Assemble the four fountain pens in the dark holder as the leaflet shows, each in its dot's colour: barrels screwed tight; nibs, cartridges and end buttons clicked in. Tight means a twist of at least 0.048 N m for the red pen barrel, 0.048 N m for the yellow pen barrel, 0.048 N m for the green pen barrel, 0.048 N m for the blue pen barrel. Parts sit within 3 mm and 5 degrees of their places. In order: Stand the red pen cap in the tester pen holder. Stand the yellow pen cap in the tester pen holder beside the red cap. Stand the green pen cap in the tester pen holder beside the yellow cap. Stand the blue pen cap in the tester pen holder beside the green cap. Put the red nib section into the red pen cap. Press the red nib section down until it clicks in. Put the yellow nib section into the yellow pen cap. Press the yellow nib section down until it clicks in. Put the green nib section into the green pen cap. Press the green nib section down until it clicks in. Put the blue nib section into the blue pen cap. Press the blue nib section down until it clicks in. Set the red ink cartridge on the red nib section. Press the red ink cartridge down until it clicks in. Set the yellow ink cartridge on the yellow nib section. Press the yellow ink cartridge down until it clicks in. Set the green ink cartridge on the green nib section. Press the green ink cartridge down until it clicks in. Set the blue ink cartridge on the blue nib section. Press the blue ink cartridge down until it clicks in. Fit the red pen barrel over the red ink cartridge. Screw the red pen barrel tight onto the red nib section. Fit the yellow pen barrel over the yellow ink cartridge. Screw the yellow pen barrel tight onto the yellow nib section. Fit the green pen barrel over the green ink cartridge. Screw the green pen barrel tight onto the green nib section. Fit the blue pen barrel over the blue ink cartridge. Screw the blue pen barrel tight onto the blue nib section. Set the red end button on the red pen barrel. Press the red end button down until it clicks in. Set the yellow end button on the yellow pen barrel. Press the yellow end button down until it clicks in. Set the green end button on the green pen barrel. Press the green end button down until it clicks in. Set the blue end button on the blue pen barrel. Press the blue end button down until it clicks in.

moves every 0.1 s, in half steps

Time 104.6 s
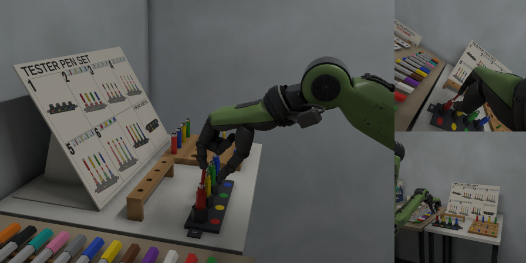C518 R513560390473596510410471533008t515530625i515564625m507543574r490540566e614546360

R500478508496502490500i501493500
R501468516496506493500
R504472537497512494500i500499500
R509486563499518496500i499504500
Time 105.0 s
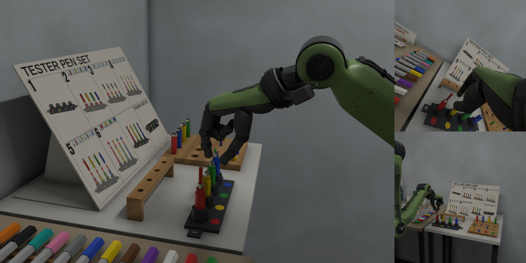C518 R514555396478597510411476539006t515530625i516558625m507543574r490540566e611546367

R510498589499526496500i499505500
R509504604497532494500
R509506609497536494500
R512508607496538496500
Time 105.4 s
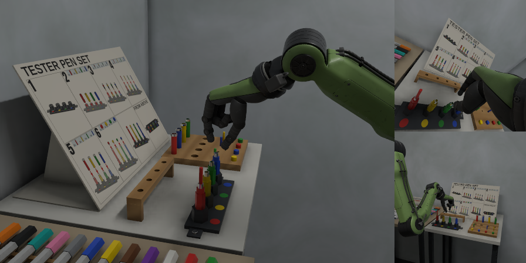C518 R516556416484598512421480558008t515530625i515562625m507543574r490540566e611542389

R511506602497538497500i500501500
R511506599497538497500
R511506597497538497500
R511506594497538497500
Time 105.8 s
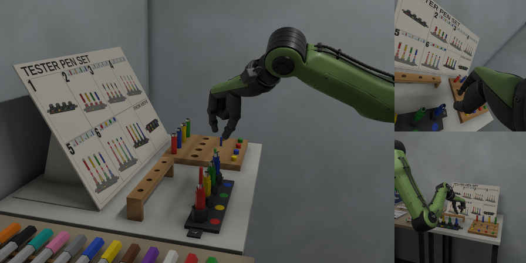C518 R518557436489599513440483578008t515530625i515563625m507543574r490540566e610536404

R510504589497536497500
R510504589497536497500
R510506587497536497500
R511506588497538497500
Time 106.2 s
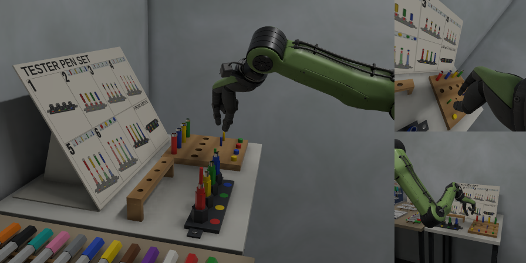C518 R520559454495599512461487591008t515530625i515563625m507543574r490540566e605531412

R511506588497538497500
R511506591496538498500
R511508597497536500500
R512512601497536500500
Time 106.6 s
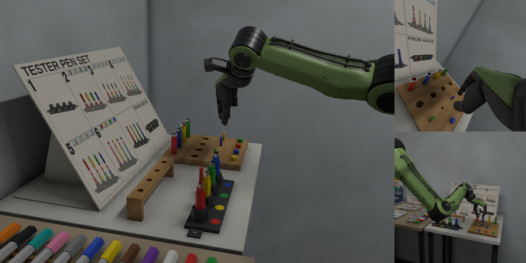C518 R522561473499599510487490599008t515530625i515563625m507543574r490540566e597527418

R513520605496532498500
R513530602496524498500
R511546582497514500500
R509558557497504500500
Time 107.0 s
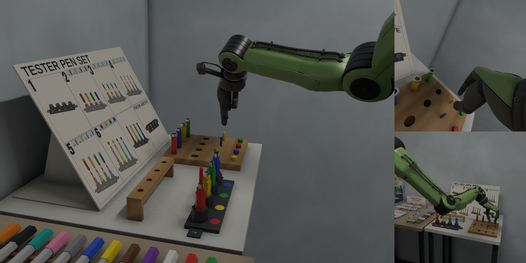C518 R524568491501600506502494600008t515530625i515563625m507543574r490540566e587523422

R506558527499496501500
R504550507500492500500
R501538499500492500500
R501526499500494500500
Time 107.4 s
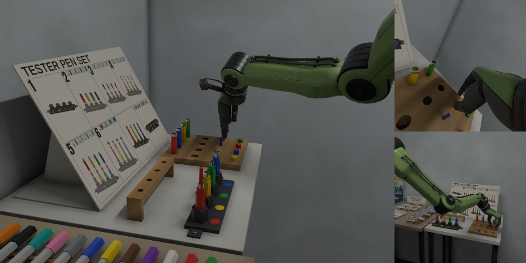C518 R525578493500600505498495600008t515530625i515563625m507543574r490540566e585523421

hold
hold
R500500500
R500500500500498500500
hold
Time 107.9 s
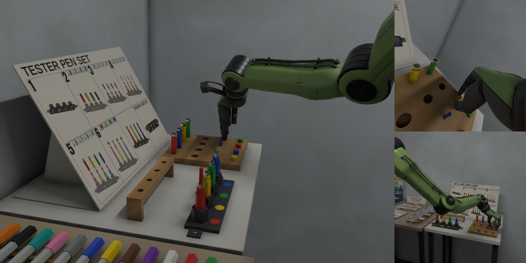C518 R525579493500600505496495600008t515530625i515563625m507543574r490540566e585524421

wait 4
R501498499500500500500t500506500i500496500
hold
R500498500t500506500i500496500
Rt500506499i500496500
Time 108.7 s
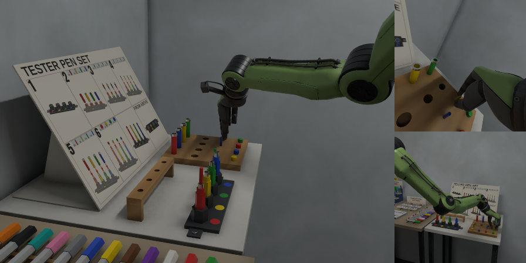C518 R525579493500600506496494600000t515536625i516559625m507543574r490540566e585524421

Rt500505499i500496500
Rt500505500i500495500
Rt501502499i501497499
Rt501506497i501493497m500500498r500500498
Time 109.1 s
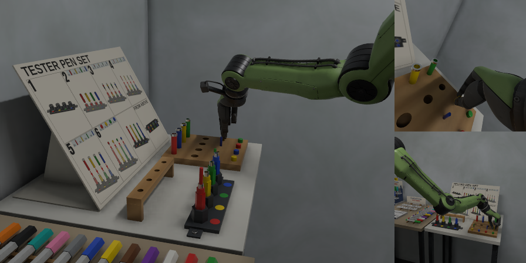C518 R525578493500600506496494600000t515539625i516557626m507543574r490540566e585524421

Rm500500497r500500497
Rt501508498i501493498m500500497r500500497
Rm500500497r500500497
Rm500500497r500500497
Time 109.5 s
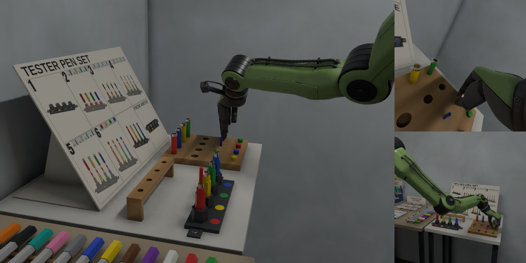C518 R525579493500600506496494600000t515539624i516556626m507544570r490540562e585524421

Rm500500497
Rm500500497r500501497
R500494500500502500500
R501484499500506500500m500500497r500501498
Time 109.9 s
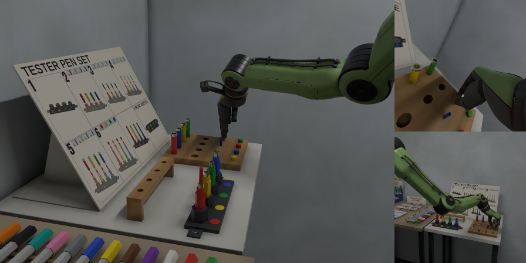C518 R525578493500600505497495600000t515539624i516557626m507544567r490541558e585524421

R501470499500510500500
R500458497500512500500
R495448483500510500500
R492440459500508500500
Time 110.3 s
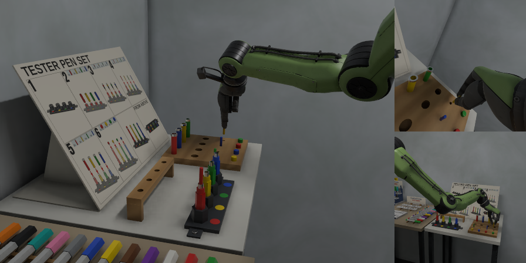C518 R524569491500600505504495600000t515539624i516557626m507544565r490542558e586522422

R490444433500500500500
R487454413500492500500
R485468399499482499500
R482478393499472499500
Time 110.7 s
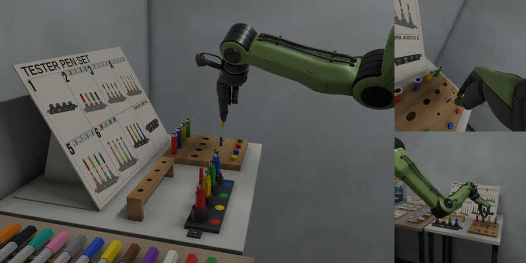C518 R522560473500600506497494600000t515539624i516557626m507544565r490542558e591526419

R481486395499466499500
R482490399500464500500
R482492402500464500500
R482492407500464500500
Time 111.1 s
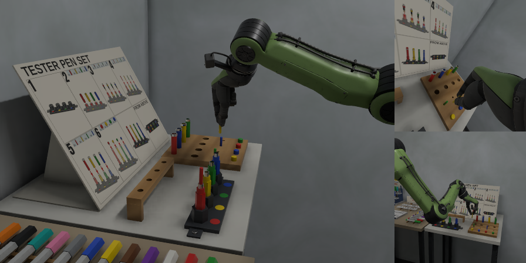C518 R519557453499600506472494596000t515539624i516557626m507544565r490542558e597531413

R482490410499464499500
R485492413499464499500
R485492413500464500500
R485492413499464501500
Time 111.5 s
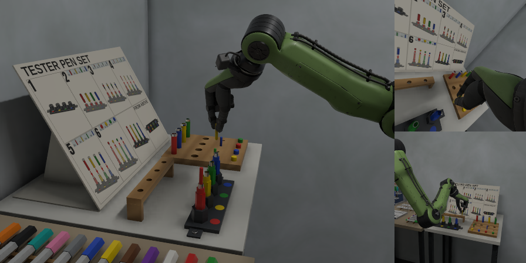C518 R516555436497600506448494586000t515539624i516557626m507544565r490542558e598536405

R483492415499464501500
R484492416499464499500
R484492416499464499500
R486494415500464500500
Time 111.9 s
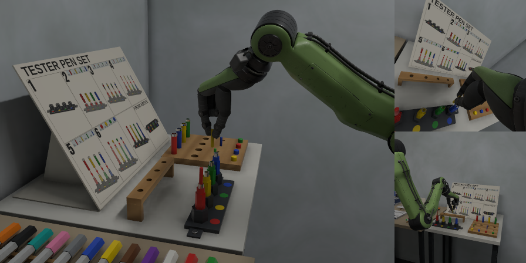C518 R513554419497600504429495570000t515539624i516557626m507544565r490542558e597541394

R487498419499466501500
R488502426500468500500
R489508442500474500500
R493520463500484500500
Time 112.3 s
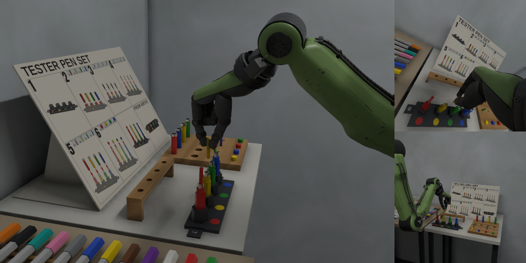C518 R511554406496600504416494554000t515539624i516557626m507544565r490542558e596545382

R496520481
R500512494499498499500
hold
R499500499500500500500
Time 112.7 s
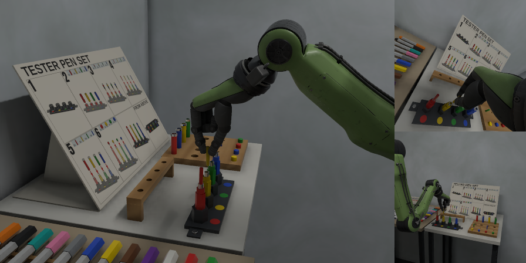C518 R511557405496600503415495552000t515539624i516557626m507544565r490542558e597546379

hold
hold
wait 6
R501502501498504504500
R501506501496508507500
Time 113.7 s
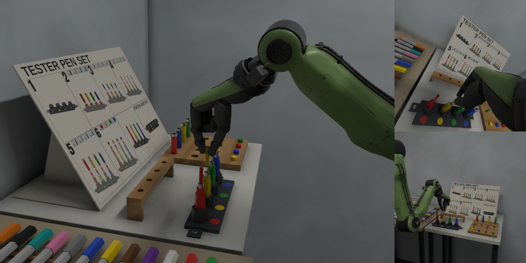C518 R511557405495600503415494553000t515539624i516557626m507544565r490542558e597546379

R503510500497506506500
R501514499
R500516500
R499516499
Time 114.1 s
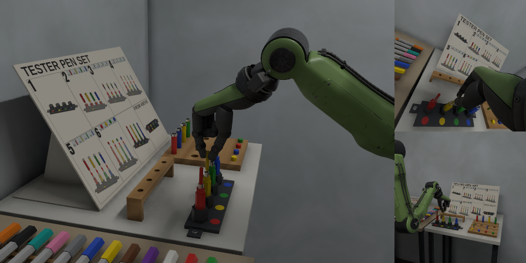C518 R511559405492600501417493555000t515539624i516557626m507544565r490542558e600546379

R500514500
R500512500500498500500
hold
hold
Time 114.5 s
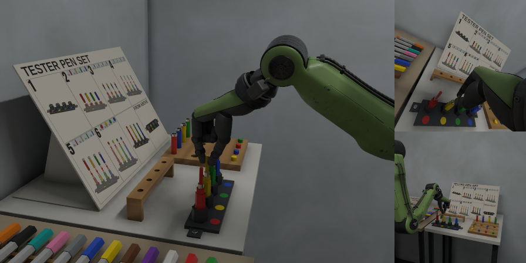C518 R511562405492600502416493554000t515539624i516557626m507544565r490542558e601546378

hold
Rt500503499i501496499
R500500500t500501500i500499500
R500498500t500498500i500501500
